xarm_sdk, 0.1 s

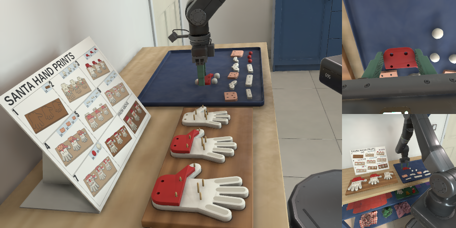R 548 -208 62, 0 0 -100, -35 -94 0, 60. Base. Camera 837 841 497, -14 -88 -46, -97 21 -10
arm.set_servo_cartesian([547.8, -208.4, 61.9, 179.9, 0.0, -20.3])
arm.set_gripper_position(464)
base.move(0.0, 0.0, 0.0)

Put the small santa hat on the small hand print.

arm.set_servo_cartesian([572.3, -160.9, 66.1, 180.0, 0.1, -21.3])
arm.set_gripper_position(439)
base.move(0.0, -0.2, 0.0)
